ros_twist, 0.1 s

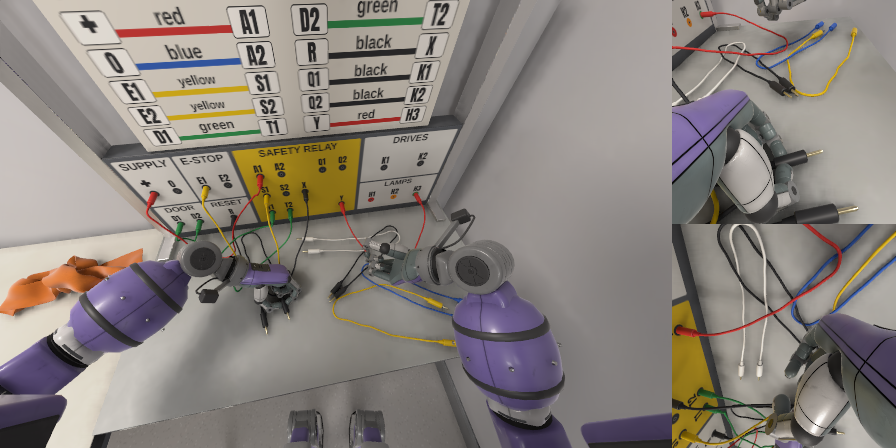R 389 -55 948, 42 90 -11, 6 -15 -99, 11, tips 17 29 107, 17 65 107, 7 43 74, -10 40 66. L 314 121 816, -39 -23 -89, -50 87 0, 0, tips 18 -35 105, 19 -57 107, 6 -44 68, -10 -40 59. Base. Head 0 52. Camera 137 0 1363, 62 0 -79, 0 -100 0

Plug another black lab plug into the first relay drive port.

right_twist: {linear: {x: 0.000, y: 0.000, z: 0.000}, angular: {x: 0.00, y: 0.00, z: 0.00}}
right_gripper: {position: 0.011}
right_thumb: {thumb_x: 0.000, thumb_y: 0.000, thumb_z: 0.000}
right_index: {index_x: 0.000, index_y: 0.000, index_z: 0.000}
right_middle: {middle_x: 0.000, middle_y: 0.000, middle_z: 0.000}
right_ring: {ring_x: 0.000, ring_y: 0.000, ring_z: 0.000}
left_twist: {linear: {x: -0.009, y: -0.025, z: 0.033}, angular: {x: 0.00, y: 0.00, z: 0.00}}
left_gripper: {position: 0.000}
left_thumb: {thumb_x: 0.000, thumb_y: 0.000, thumb_z: 0.000}
left_index: {index_x: 0.000, index_y: 0.000, index_z: 0.000}
left_middle: {middle_x: 0.000, middle_y: 0.000, middle_z: -0.009}
left_ring: {ring_x: 0.000, ring_y: 0.000, ring_z: 0.000}
cmd_vel: {linear: {x: 0.000, y: 0.000}, angular: {z: 0.00}}
head: {pan: 0.00, tilt: 0.00}
